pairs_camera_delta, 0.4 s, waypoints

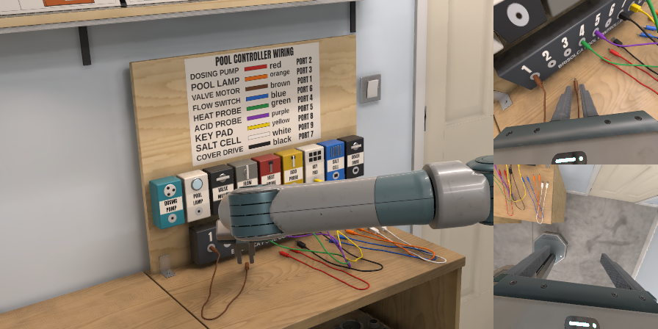R 775 -321 1710, 5 96 28, 85 -19 49, 128. L -3 252 1747, 6 59 80, 100 -5 -3, 21. Base. Camera 783, -5 -96 -29

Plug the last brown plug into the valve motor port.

R: position x=+0 y=+0 z=-1 rotation rx=+0.0 ry=+0.0 rz=+0.1 | L: position x=+3 y=+18 z=+26 rotation rx=+0.2 ry=-0.2 rz=+0.1 | base forward=+0 left=+0 turn_left=+0.0
